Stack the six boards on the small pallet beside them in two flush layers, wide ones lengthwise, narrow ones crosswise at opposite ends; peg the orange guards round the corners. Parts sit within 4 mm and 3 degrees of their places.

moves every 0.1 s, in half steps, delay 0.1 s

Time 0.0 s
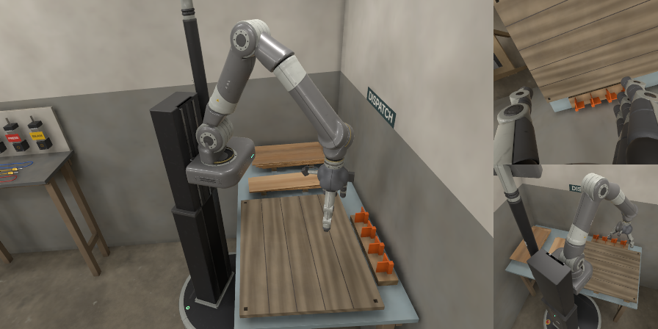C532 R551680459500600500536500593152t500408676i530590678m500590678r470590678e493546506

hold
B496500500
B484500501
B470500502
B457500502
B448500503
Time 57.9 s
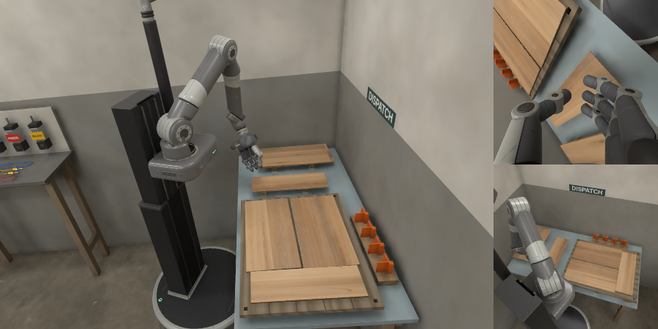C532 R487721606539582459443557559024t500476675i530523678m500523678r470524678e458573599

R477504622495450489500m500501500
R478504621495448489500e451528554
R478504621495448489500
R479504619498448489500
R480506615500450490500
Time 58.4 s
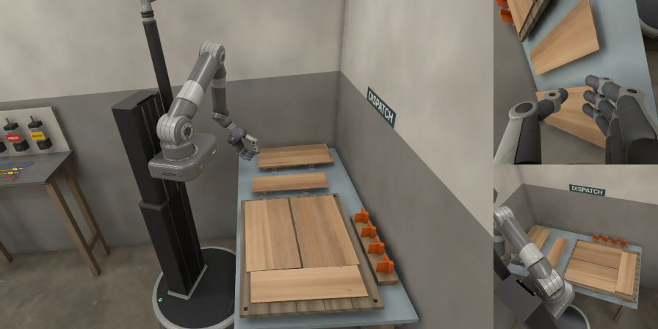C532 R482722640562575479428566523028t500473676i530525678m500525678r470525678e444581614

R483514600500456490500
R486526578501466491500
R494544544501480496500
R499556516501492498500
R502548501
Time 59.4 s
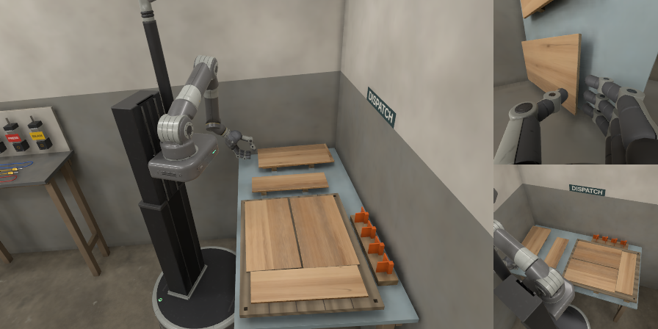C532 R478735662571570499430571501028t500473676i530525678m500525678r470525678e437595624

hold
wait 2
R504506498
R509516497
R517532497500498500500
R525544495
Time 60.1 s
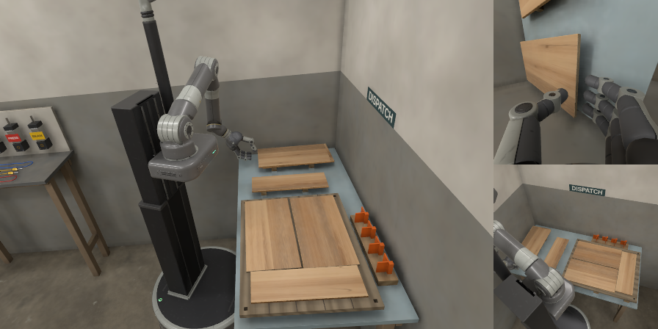C532 R481740661571571500429571500028t500473676i530525678m500525678r470525678e438598625

R535542495500498500500
R538530497
R536516498502498501500
R529504500
R523498499
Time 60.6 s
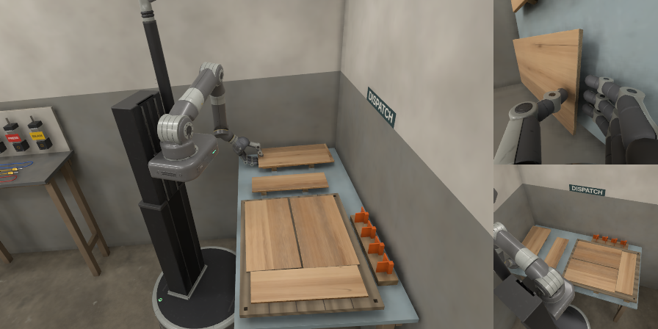C532 R490746661571571501429571500028t500473676i530525678m500525678r470525678e443604626

R517498500
hold
R503500499
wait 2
Rt500505500i500495500m500495500r500494500
hold
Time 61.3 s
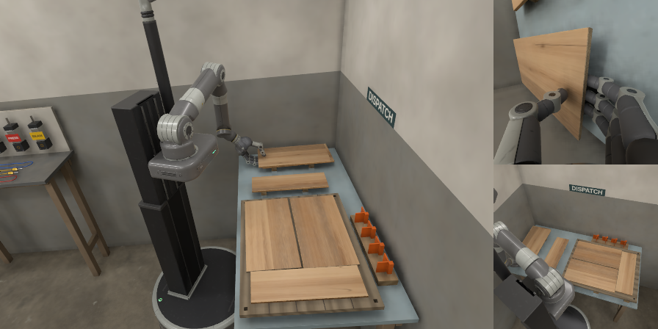C532 R492746661571571501429571500028t500473676i530525678m500525678r470525678e444604625

Rm500495500
Rt500505500i500495500m500494500r500494500
Rt500504500i500495500m500495500r500494500
Rt500501500m500498499r500499499
Rt500504498i500498499m500497498r500496498
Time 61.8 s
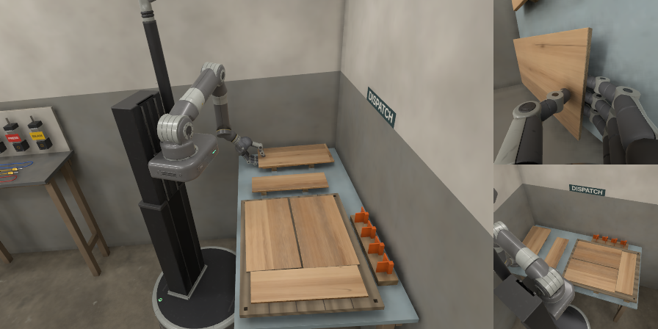C532 R492746661571571501429571500016t500479676i530518678m500518678r470518678e444604625

Rt500515494i500493497m500491497r500491496
Rt500525489i500488495m500486495r500485495
Rt500526487i500486494m500484494r500483494
Rt500523489i500485494m500483493r500482493
Rt500521490i500484493
Rt500520491m500482493
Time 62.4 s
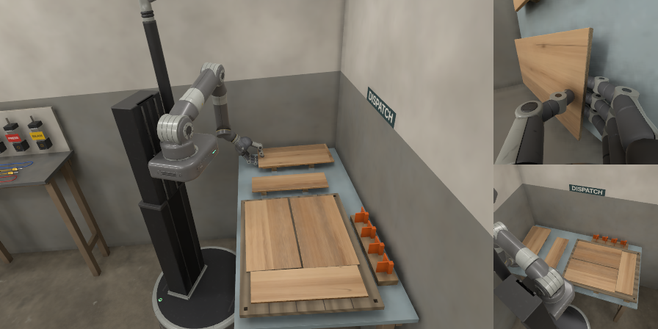C532 R492745661572570501430572500008t500486673i530517678m500517678r470517678e443605626

hold
hold
R498490499
R498478499
R498456499
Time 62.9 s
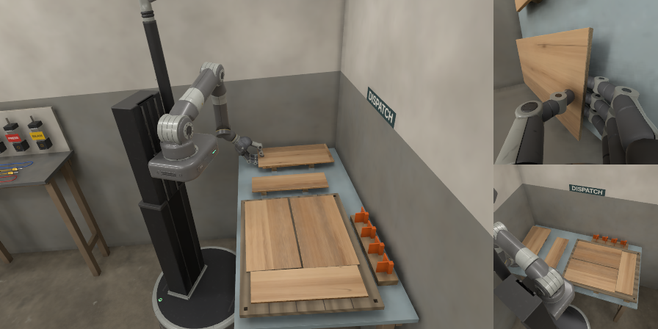C532 R492743661572570501430572500007t500486673i530517678m500516678r470517678e443603625

R502436501499500504500
R509416501t500518492r500482492e513428463
R517402500
R528390498
R536384498
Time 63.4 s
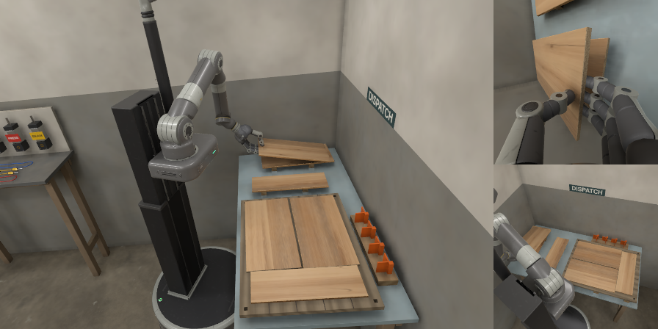C532 R495720661571571501429571499004t500487673i530515677m500514678r470514677e444583615

R544380499
R552376499
R558378501i500488496m500487494r500486494
R562380501
R567384502501502506500
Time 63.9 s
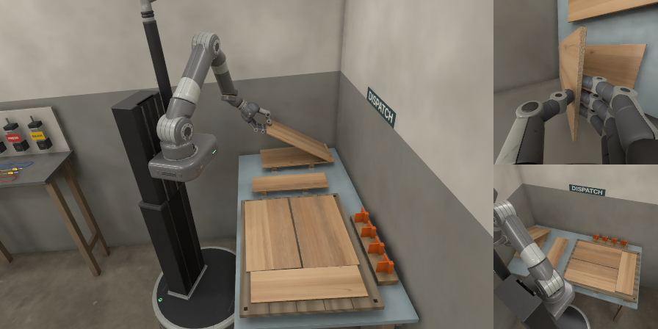C532 R510687661570571501429570499003t500486673i530513676m500512677r470512677e445563597

R569388501499502512500t500521491m500487495r500487495
R572396498499500519500
R570404500500500524500
R565414501500500524500
R558426501500500524500t500522489
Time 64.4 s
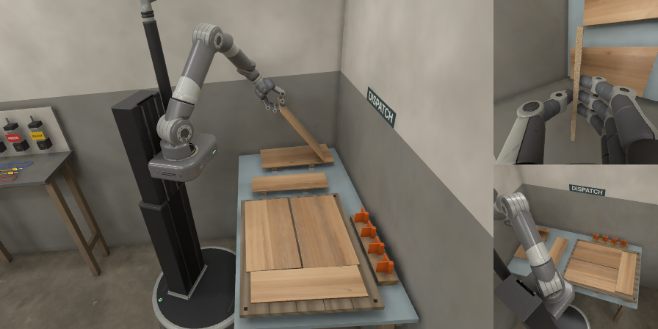C532 R528660661556583500417556500003t500485675i530512676m500512677r470512677e452556582

R548440501500500524500
R540452501500498522500
R534460499501498520500
R527462499500500517500
R520446499499500512500
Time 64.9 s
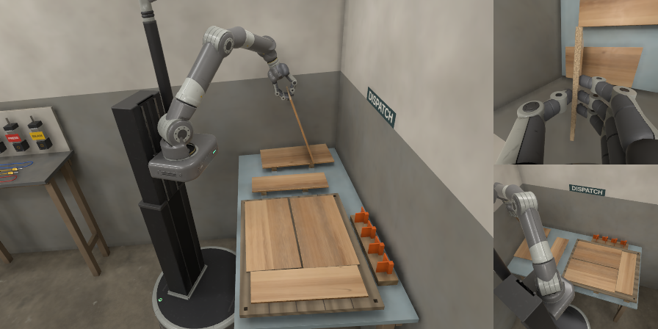C532 R539648661536593500407536500004t500485675i530512676m500512677r470512677e462561579

R513430492501502506500
R507430461500510500500
R509444424501518496500t500524487
R509470390501526496500r500489496
R507490372498532496500
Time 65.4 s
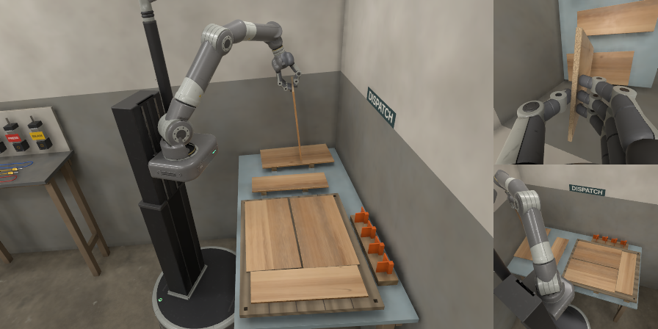C532 R542634646534594497407534512004t500485675i530513676m500512677r470511676e458554571

R504498367498534496500
R502498369498534496500
R504496367498534496500
R506496366497534498500
R506498366497534498500
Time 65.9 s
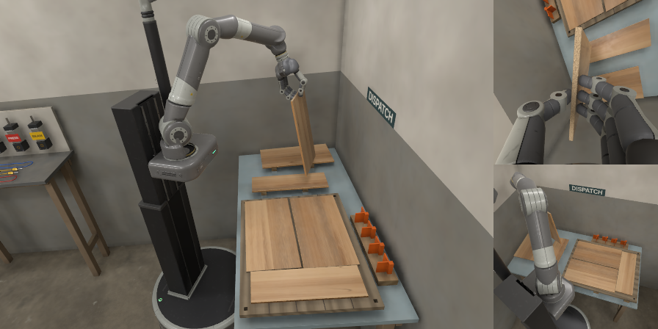C532 R543634609534593485416537540004t500485675i530513676m500512677r470512677e448545557

R505498368497534498500
R505496368498534496500
R506496366496534495500
R506498366495534497500
R505498368496532499500
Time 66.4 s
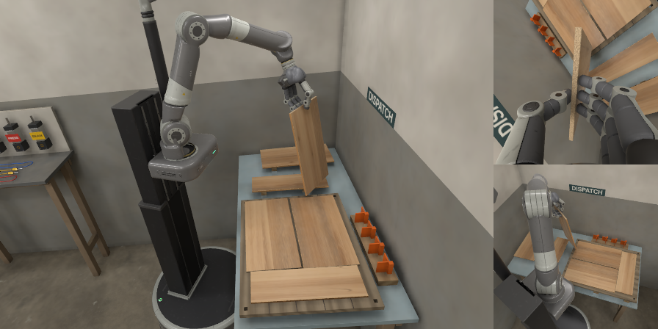C532 R545635572529592473434540564004t500485675i530513676m500512677r470512677e441541548

R506498366497532498500
R506498366495534497500
R507496369495534497500
R507496369496534499500
R508498368496534499500
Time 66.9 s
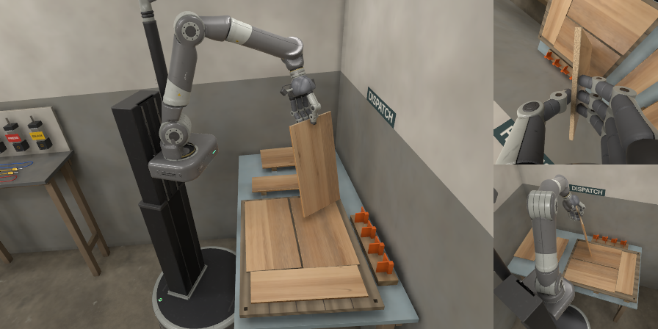C532 R547635535519591463458541581004t500485675i530513676m500512677r470512677e442540542

R506498366494534498500
R506498366494534498500
R509496370495532497500
R507498376494530498500
R504498387494528498500
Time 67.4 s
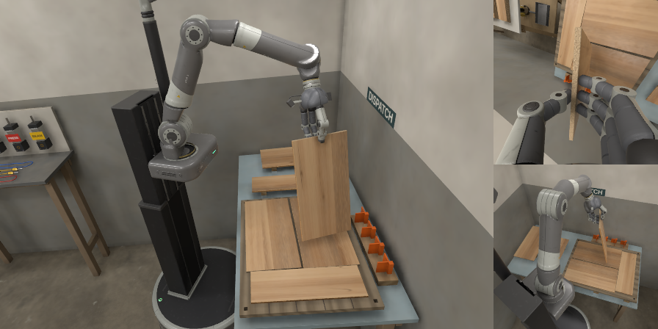C532 R549635498507590457485544589004t500485675i530513676m500512677r470512677e450544536

R504496409494522498500
R504496430496518499500
R503496453496512499500
R502496472497506498500
R500496490
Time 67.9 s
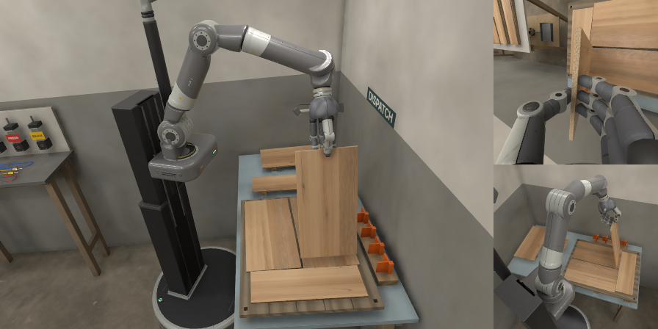C532 R550636480501589454499546589004t500485675i530513676m500512677r470512677e456547531

hold
R499496502497500501500
hold
hold
R499506502t500524486i500490496
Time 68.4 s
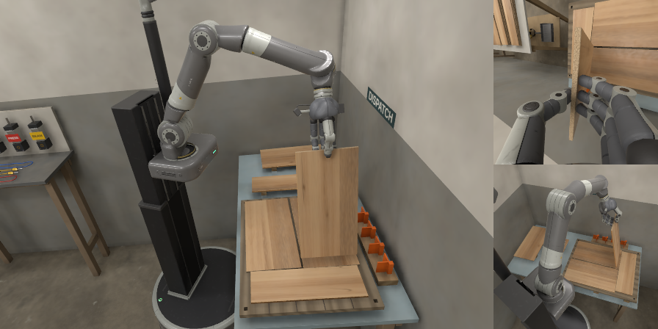C532 R550636480501589454499546589004t500485675i530513676m500512677r470512677e456547531

R498520503496500499500
R499532512
R500538524
R498532545496500499500
R497524561
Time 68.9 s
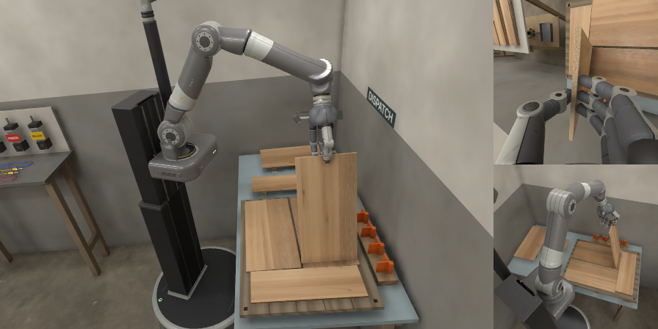C532 R550644485501588452499548588004t500485675i530512676m500512677r470512677e458548533

R496526573494500501500
R499530579493500500500
R499540594493502500500
R497550604493502500500
R497558607494500501500
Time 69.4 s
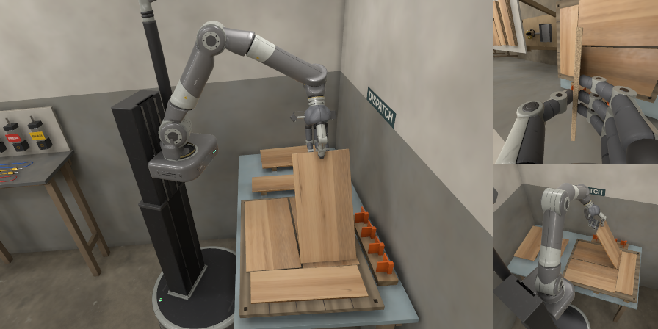C532 R549654509501585447500553585003t500486674i530513676m500513677r470513677e461550542

R498562605494500501500
R499568604493500500500
R499576601494500498500
R497586593494500498500t500521489i500489495m500485493r500486494
R497592583493500500500
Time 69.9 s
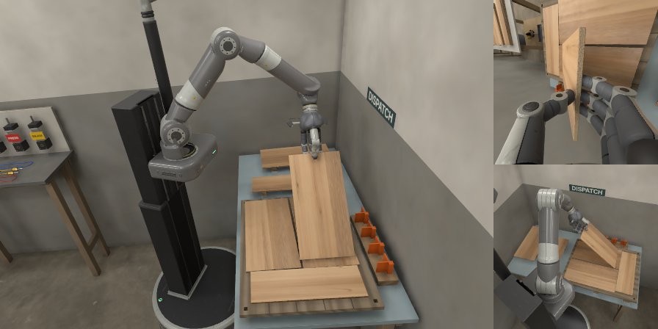C532 R549675536501581442499558581002t500488673i530514677m500513678r470514678e472560555

R498598574493500500500
R500604568496500499500
R500610560496500499500t500519491i500487494r500484493
R498612552496500499500
R498614545496500499500t500517492i500485494m500482492
